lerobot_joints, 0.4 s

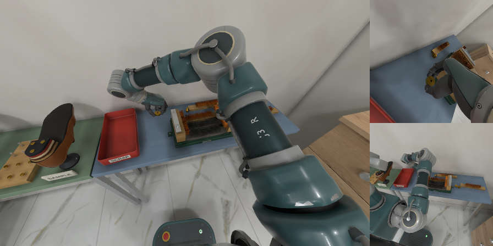R joints 111 -7 -121 72 94 -92 133, 579 77 884, -1 1 -100, 48 -88 -1, 22, tips 16 29 124, 24 64 125, 7 66 125, -10 43 56, -22 42 51. Torso joints 579. Base. Camera 133 -9 1299, 66 -7 -75, -11 -99 0
{"j1.pos": 111.2, "j2.pos": -6.6, "j3.pos": -120.6, "j4.pos": 72.1, "j5.pos": 94.4, "j6.pos": -91.8, "j7.pos": 132.8, "grip.pos": 23, "thumb_x.pos": 15.6, "thumb_y.pos": 28.5, "thumb_z.pos": 123.7, "index_x.pos": 24.0, "index_y.pos": 64.4, "index_z.pos": 124.7, "middle_x.pos": 6.7, "middle_y.pos": 66.0, "middle_z.pos": 125.3, "ring_x.pos": -10.0, "ring_y.pos": 43.1, "ring_z.pos": 55.7, "little_x.pos": -22.0, "little_y.pos": 41.7, "little_z.pos": 50.6, "t1.pos": 579.5, "forward.pos": 0.0, "left.pos": 0.0, "turn_left.pos": 0.0}

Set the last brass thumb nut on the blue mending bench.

{"j1.pos": 96.5, "j2.pos": -6.4, "j3.pos": -113.3, "j4.pos": 66.6, "j5.pos": 81.1, "j6.pos": -98.3, "j7.pos": 138.7, "grip.pos": 7, "thumb_x.pos": 15.6, "thumb_y.pos": 34.5, "thumb_z.pos": 122.7, "index_x.pos": 23.0, "index_y.pos": 62.4, "index_z.pos": 123.7, "middle_x.pos": 5.7, "middle_y.pos": 61.0, "middle_z.pos": 123.3, "ring_x.pos": -10.4, "ring_y.pos": 42.7, "ring_z.pos": 55.7, "little_x.pos": -21.6, "little_y.pos": 41.9, "little_z.pos": 50.9, "t1.pos": 580.3, "forward.pos": -0.1, "left.pos": 0.1, "turn_left.pos": 0.0}
